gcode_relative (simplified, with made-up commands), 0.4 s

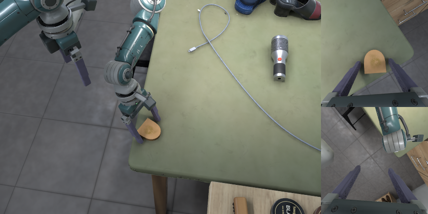R 294 -27 962, 0 2 -100, 100 3 0, 80. L 418 85 714, 34 12 -93, 33 -95 0, 80. Camera 805 -139 1569, -43 30 -85, 59 81 -1

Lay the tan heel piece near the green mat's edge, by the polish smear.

T2 G91 G1 X-2.2 Y-0.6 Z48.7
